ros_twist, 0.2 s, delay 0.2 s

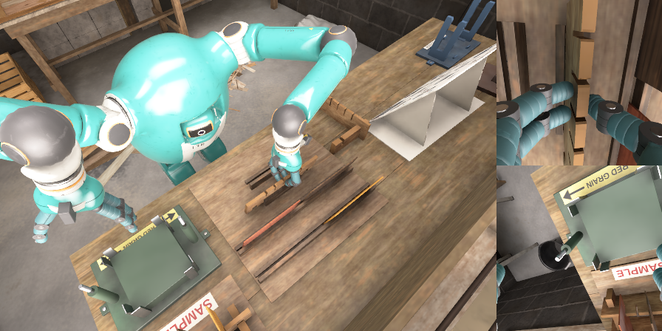R 349 -399 289, -11 -25 -96, 46 84 -28, 126, tips 0 -75 146, 12 74 147, -12 74 147. L 465 27 76, 0 0 -100, 99 -15 0, 8, tips 0 12 146, 12 -12 147, -12 -14 146. Base. Camera 714 -305 742, -44 36 -82, 71 70 -7

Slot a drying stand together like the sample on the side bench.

right_twist: {linear: {x: 0.000, y: 0.000, z: 0.000}, angular: {x: 0.00, y: 0.00, z: 0.00}}
right_gripper: {position: 0.126}
right_thumb: {thumb_x: 0.000, thumb_y: 0.000, thumb_z: 0.000}
right_index: {index_x: 0.000, index_y: 0.000, index_z: 0.000}
right_middle: {middle_x: 0.000, middle_y: 0.000, middle_z: 0.000}
left_twist: {linear: {x: 0.000, y: 0.000, z: 0.000}, angular: {x: 0.00, y: 0.00, z: 0.00}}
left_gripper: {position: 0.000}
left_thumb: {thumb_x: 0.000, thumb_y: -0.041, thumb_z: -0.012}
left_index: {index_x: 0.000, index_y: 0.026, index_z: -0.012}
left_middle: {middle_x: 0.000, middle_y: 0.002, middle_z: -0.010}
cmd_vel: {linear: {x: 0.000, y: 0.000}, angular: {z: 0.00}}
